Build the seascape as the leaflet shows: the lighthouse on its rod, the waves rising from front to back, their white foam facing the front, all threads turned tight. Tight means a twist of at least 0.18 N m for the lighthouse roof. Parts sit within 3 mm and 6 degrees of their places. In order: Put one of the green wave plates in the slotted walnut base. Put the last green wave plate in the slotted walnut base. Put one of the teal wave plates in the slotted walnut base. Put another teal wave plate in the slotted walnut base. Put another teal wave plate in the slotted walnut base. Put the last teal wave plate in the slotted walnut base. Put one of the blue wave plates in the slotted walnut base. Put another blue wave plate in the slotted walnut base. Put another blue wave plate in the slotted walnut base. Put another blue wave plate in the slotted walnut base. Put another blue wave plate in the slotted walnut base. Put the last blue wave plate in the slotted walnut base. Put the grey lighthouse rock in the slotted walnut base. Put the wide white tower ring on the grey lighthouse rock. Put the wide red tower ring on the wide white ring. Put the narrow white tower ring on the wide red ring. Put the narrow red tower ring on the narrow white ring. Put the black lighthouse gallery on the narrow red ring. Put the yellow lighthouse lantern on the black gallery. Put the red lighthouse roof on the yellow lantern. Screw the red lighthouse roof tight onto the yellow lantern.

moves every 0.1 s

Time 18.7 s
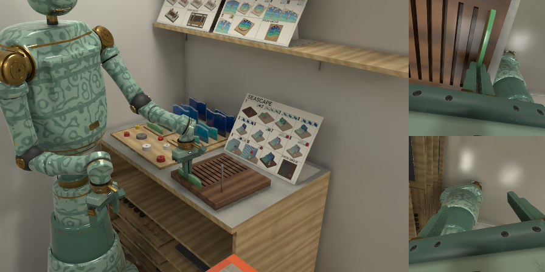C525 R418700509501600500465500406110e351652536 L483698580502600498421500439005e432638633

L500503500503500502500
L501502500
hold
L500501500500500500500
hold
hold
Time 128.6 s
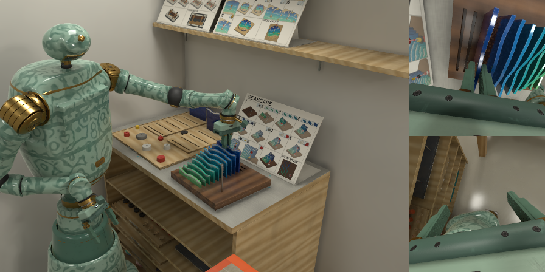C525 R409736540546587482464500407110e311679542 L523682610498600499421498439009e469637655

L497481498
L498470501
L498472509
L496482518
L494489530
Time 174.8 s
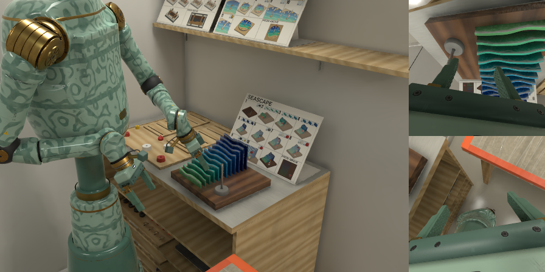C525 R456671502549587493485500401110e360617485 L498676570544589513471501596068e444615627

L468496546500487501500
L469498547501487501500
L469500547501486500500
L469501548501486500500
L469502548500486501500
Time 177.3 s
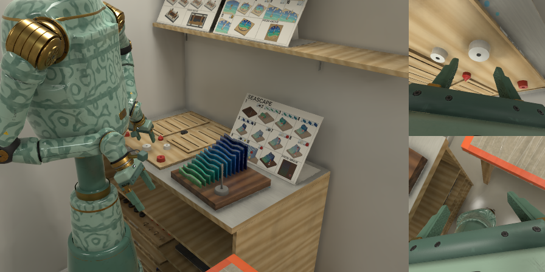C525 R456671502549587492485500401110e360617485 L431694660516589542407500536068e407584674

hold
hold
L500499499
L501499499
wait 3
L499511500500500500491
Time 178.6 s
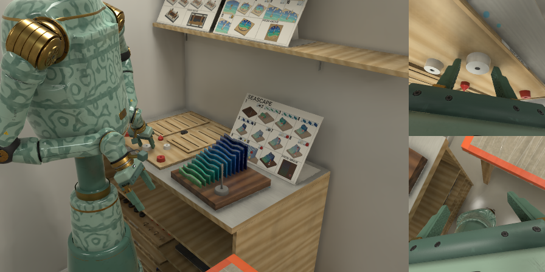C525 R456671502549587492485500401110e360617485 L431702660516589543407500536059e406591670

hold
hold
hold
hold
L500500500500500500460
L500500500500500500460
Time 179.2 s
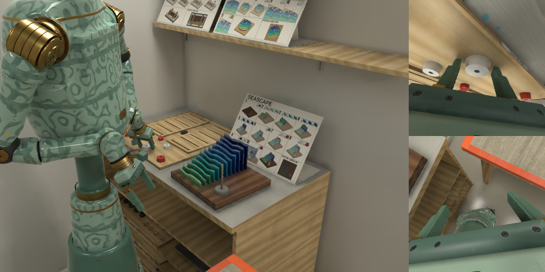C525 R456671502549587492485500401110e360617485 L431703660516589542407500535050e406592669

L500500500500500500460
L500500500500500500490
L500500500500500500490
L500500500500500500490
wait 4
L500495500
L501489499
L504484494
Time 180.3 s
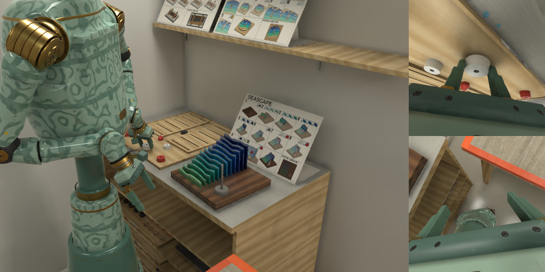C525 R456671502549587492485500401110e360617485 L431701660516589542407500536043e406590670

L508482488
L515480479500503500500e508496503
L521478471500506500500
L525476465500508500500
L528475461500510500500
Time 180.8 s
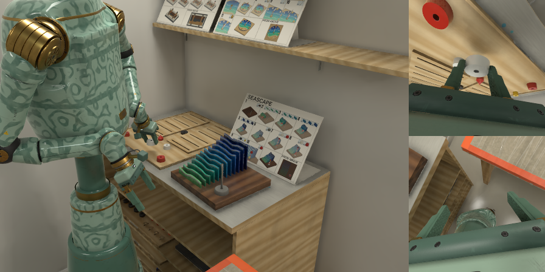C525 R456671502549587492485500401110e360617485 L440690648519589541409500542043e409589671

L530476459500512500500
L531477459500512500500
L531477459500513500500
L531477458500513499500
L531477458500513499500
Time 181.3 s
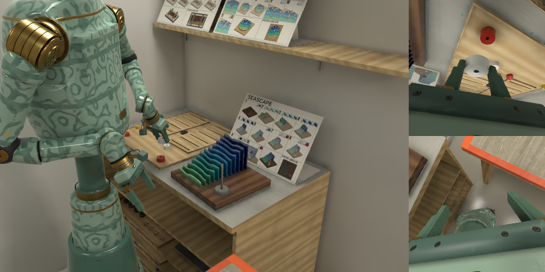C525 R456671502549587492485500401110e360617485 L456678626528589536421500562043e414597666

L531477459500514500500
L532477460500514500500
L533477460500514499500
L533478460500514499500
L533478460500514500500
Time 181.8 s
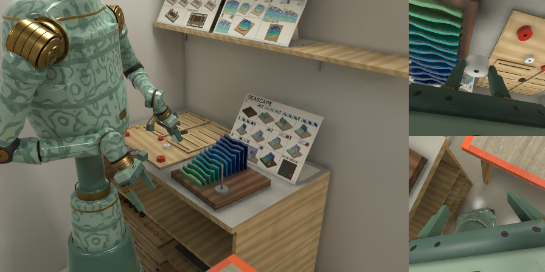C525 R456671502549587492485500401110e360617485 L474666605536589528440500580043e423607654

L534478460500514500500
L535479461500514500500
L536482461500514500500
L537484460499514499500
L537488460499513499500
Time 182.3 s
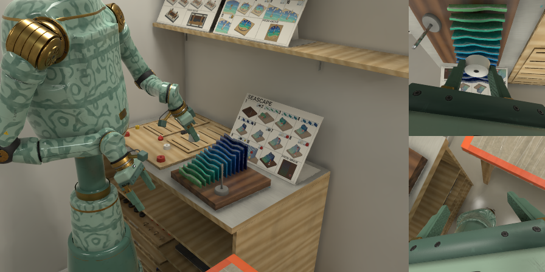C525 R456671502549587492485500401110e360617485 L493656584542589518462499592043e439612639

L538493459499512500500
L537498459500512500500
L536502459500511499500
L533508463499510499500
L527514469499508500500
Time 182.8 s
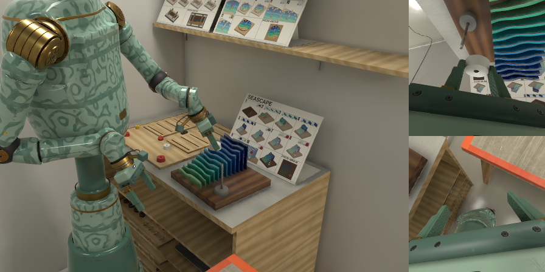C525 R456671502549587492485500401110e360617485 L512656563544589509482499598043e455610622

L518518479499505500500
L510518488
L504512496499501499500
L501505499
hold
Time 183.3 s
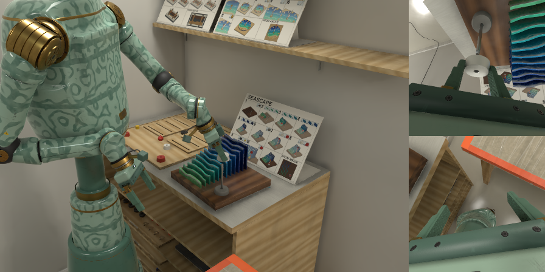C525 R456671502549587492485500401110e360617485 L518662556545589506487500599043e459609616

hold
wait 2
L499501500
L498503499
L498504498
L499505498
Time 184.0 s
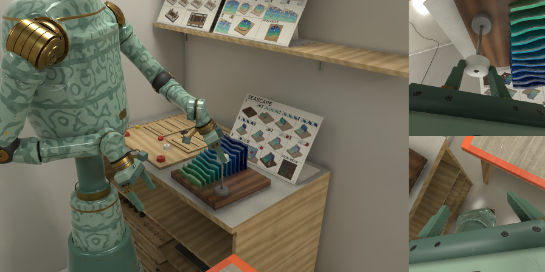C525 R456671502549587492485500401110e360617485 L518664556545589506487500599043e458609616

L500505499
L500505500
L499505500
L499505500
L499505500
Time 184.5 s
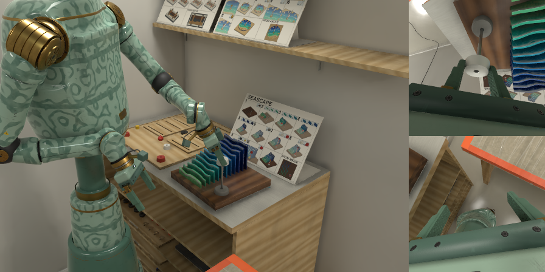C525 R456671502549587492485500401110e360617485 L517666556545589506487500599043e458609615

L500505500
L500505500
L500504500
L499505500
L499505500
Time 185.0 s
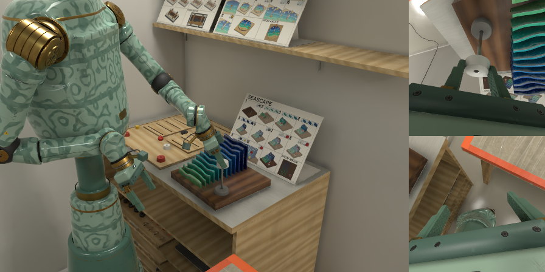C525 R456671502549587492485500401110e360617485 L517669556545589506487500599043e458609615

L500504500
hold
hold
hold
L500510500
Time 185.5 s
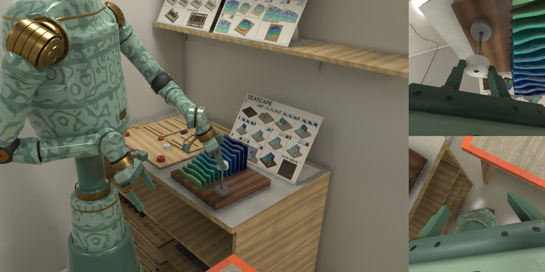C525 R456671502549587492485500401110e360617485 L517671556545589506487500599043e458610614

L500521500
L500529500
L500532500
L500531500
L500527500
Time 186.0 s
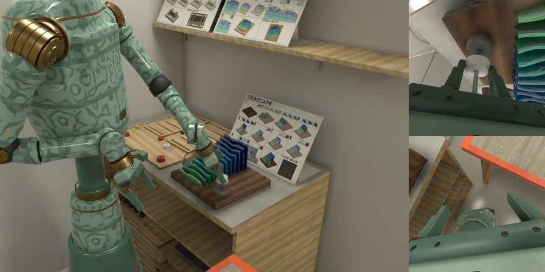C525 R456671502549587492485500401110e360617485 L517685555545589506487500599043e457611609

L500520500
L500514500
L500510500
L500507500
hold
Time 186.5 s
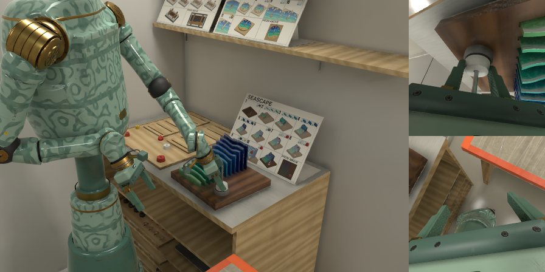C525 R456671502549587492485500401110e360617485 L517693555545589506487500599043e456611605

hold
hold
L500500500500500500515
hold
hold
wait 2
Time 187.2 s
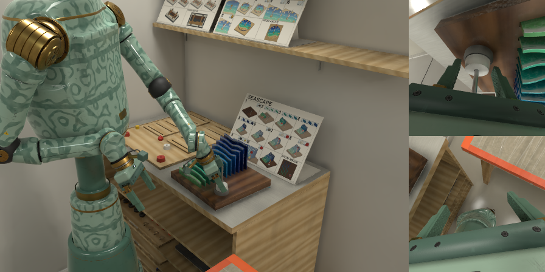C525 R456671502549587492485500401110e360617485 L517694555545589506487500599058e456611605

hold
hold
L500488500
L499476500
L494471501
L486472501500499500500
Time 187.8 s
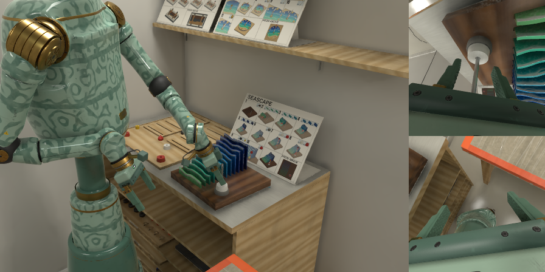C525 R456671502549587492485500401110e360617485 L516684555545589506487500599058e456611610

L476474505500497500500
L467477511500495500500
L461482520501493500500
L460488529501492500500
L461494537500492500500
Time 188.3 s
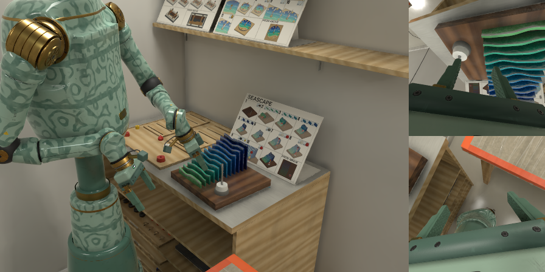C525 R456671502549587493485500401110e360617485 L497674565545589510477500597058e446615623

L464499543500491500500
L467502546501490501500
L469504546501490501500
L470506547500490500500
L471507547500490500500
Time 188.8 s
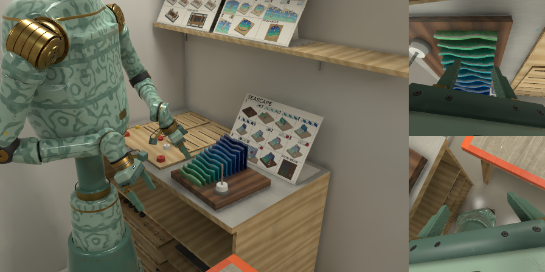C525 R456671502549587493485500401110e360617485 L482675586542589517462501593058e431613642

L471508547501490500500
L470510547501490500500
L471511546500490500500
L471512545500491500500
L470515545501492500500
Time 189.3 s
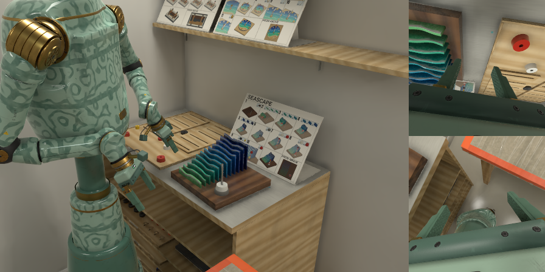C525 R456671502549587492485500401110e360617485 L464681613538589525445501584058e420603659

L470517543501492501500e490479521
L473518538500493501500
L477519532500494500500
L484520523500496500500
L490519514
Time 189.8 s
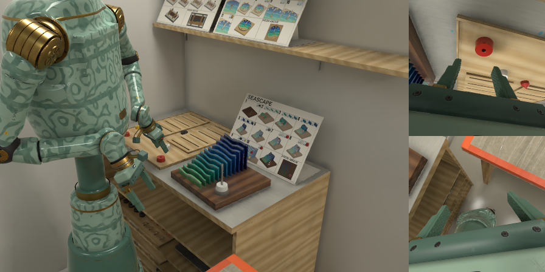C525 R456671502549587492485500401110e360617485 L453690629536589528437500578058e415596666

L495512506
hold
hold
hold
L499511500500500500495
L499522500
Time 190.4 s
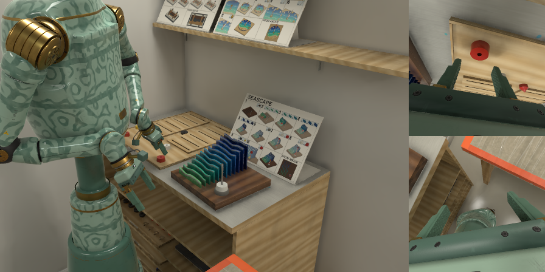C525 R456671502549587492485500401110e360617485 L451695631535589528437500578056e415597665

L499521499
L500515499
L500510499
L500507500
hold
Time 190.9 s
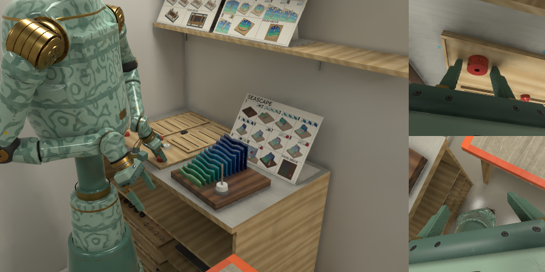C525 R456671502549587492485500401110e360617485 L451703631535589529437500578053e415602661

hold
hold
L500500500500500500460
L500500500500500500460
L500500500500500500460
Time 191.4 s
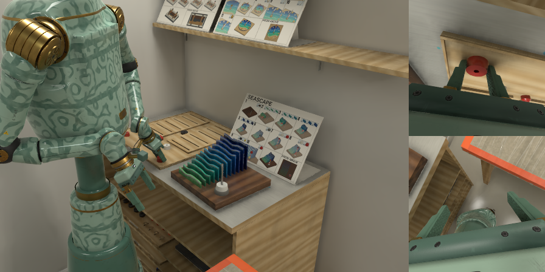C525 R456671502549587492485500401110e360617485 L451704631535589528437500578039e415602661

L500500500500500500490
L500500500500500500490
L500500500500500500490
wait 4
L500495500
L500489499
L504483495
L510479488
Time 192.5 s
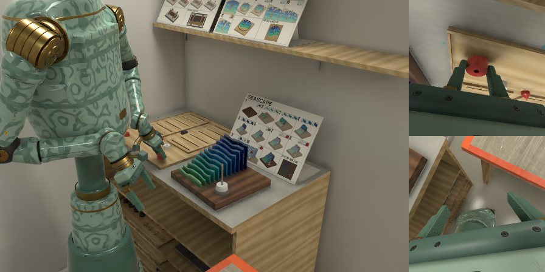C525 R456671502549587492485500401110e360617485 L452699630535589528437500578039e415600663

L517475480
L523473473
L527471468
L530470465
L531470463
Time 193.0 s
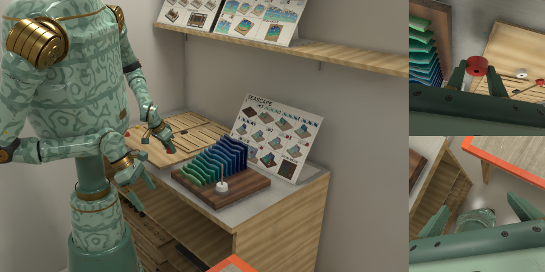C525 R456671502549587492485500401110e360617485 L466683614535589528437500578039e419603659

L531470462500501500500
L532470462
L532471463
L532471463
L532471462
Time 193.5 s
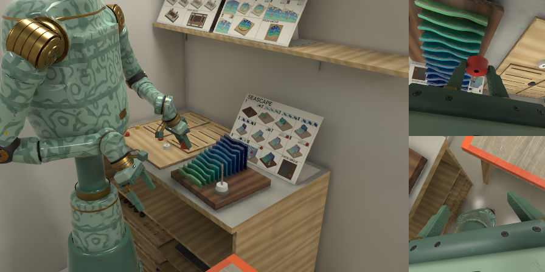C525 R456671502549587492485500401110e360617485 L481669596535589528437500578039e427614643

L532472462500501499500
L532473463
L533475463
L534478461
L536486460500501500500e534495458
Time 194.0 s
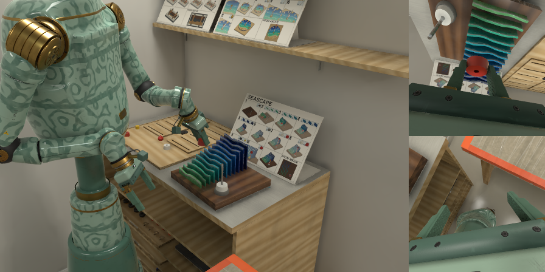C525 R456671502549587492485500401110e360617485 L501655574535589528438500579039e440619619

L537495460
L535505463
L530512468
L521517479
L512518488
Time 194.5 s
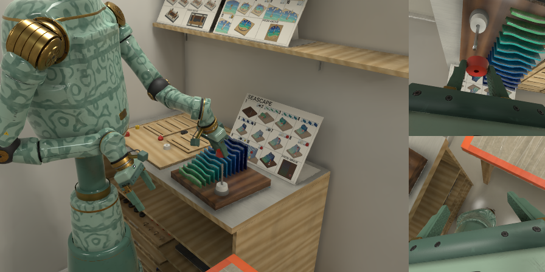C525 R456671502549587492485500401110e360617485 L517660558535589528439499579039e456612602

L505513496
hold
L500501501
hold
hold
L499502499
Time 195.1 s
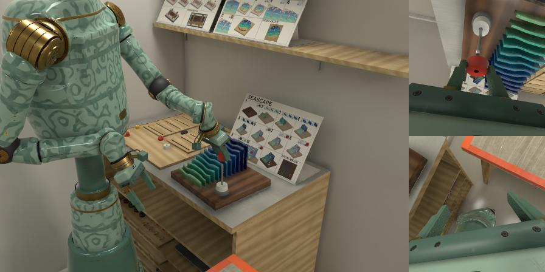C525 R456671502549587492485500401110e360617485 L518663557536589528439500579039e457611601

L499504498
L499505498
L499505499
L499505499
L499505499
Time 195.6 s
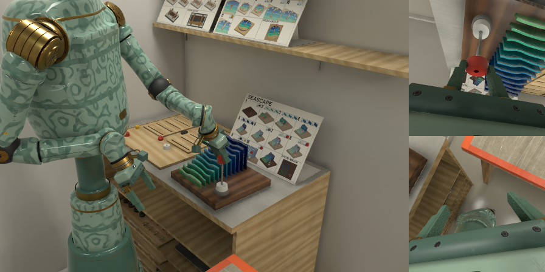C525 R456671502549587492485500401110e360617485 L517665556536589528439500579039e457611600

L499505499
L500505500
L500505500
L500505500
L499505500
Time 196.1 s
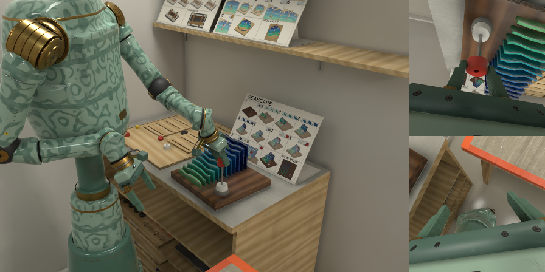C525 R456671502549587492485500401110e360617485 L517668556536589528439500579039e457611600

L500505500
L500505500
L500504500
hold
hold
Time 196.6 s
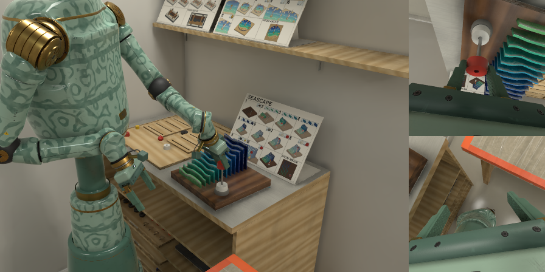C525 R456671502549587492485500401110e360617485 L517671556536589528439500579039e457611599

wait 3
L499500501
hold
hold
L499513501
L499527500
